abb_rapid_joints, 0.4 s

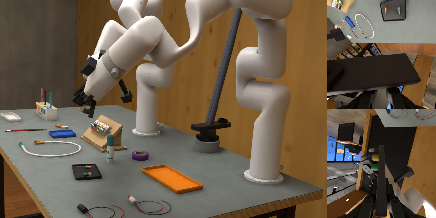R joints 17 5 22 119 137 24 23, 539 77 307, 54 80 -25, -84 51 -19, 13. L joints -5 9 15 112 59 51 126, 607 108 270, 21 -74 -63, 52 63 -57, 15. Camera 1126 1118 454, -61 -77 -18, -79 62 5
T_ROB_R: MoveAbsJ [17.0,4.8,21.5,119.4,137.0,24.3,22.9], vmax, fine, tool0;
T_ROB_R: g_MoveTo 13.0;
T_ROB_L: MoveAbsJ [-5.2,9.4,15.4,112.0,59.3,51.1,126.4], vmax, fine, tool0;
T_ROB_L: g_MoveTo 15.0;

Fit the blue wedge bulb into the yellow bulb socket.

T_ROB_R: MoveAbsJ [16.9,4.8,21.4,119.5,137.0,24.4,22.9], vmax, fine, tool0;
T_ROB_R: g_MoveTo 0.2;
T_ROB_L: MoveAbsJ [-5.1,10.0,15.3,110.7,58.7,51.3,127.2], vmax, fine, tool0;
